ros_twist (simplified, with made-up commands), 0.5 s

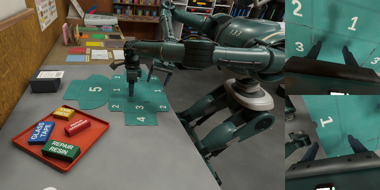R 392 -56 27, 21 3 -98, 98 1 21, 90. L 538 44 29, -2 0 -100, 1 -100 0, 64. Base. Camera 575 746 460, -11 -83 -54, -99 8 9

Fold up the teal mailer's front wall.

right_twist: {linear: {x: 0.032, y: 0.002, z: 0.006}, angular: {x: 0.00, y: 0.00, z: 0.00}}
right_gripper: {position: 0.090}
left_twist: {linear: {x: -0.001, y: 0.000, z: -0.038}, angular: {x: 0.00, y: 0.00, z: 0.01}}
left_gripper: {position: 0.064}
cmd_vel: {linear: {x: 0.000, y: 0.000}, angular: {z: 0.000}}
